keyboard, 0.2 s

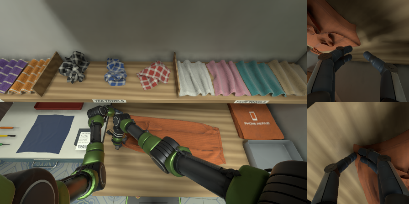R -208 913 312, -4 100 5, 39 -3 92, 5, tips 0 -11 146, 12 10 147, -12 12 147. L -220 867 508, 63 74 22, -60 28 75, 26, tips 0 22 145, 12 -21 147, -12 -21 147. Base. Head 0 54. Camera 933, 0 82 58, 100 0 0

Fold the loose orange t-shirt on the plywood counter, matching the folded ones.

R> w1 x5 thumb 0 3 0 index 0 -4 0 middle 0 -3 -1
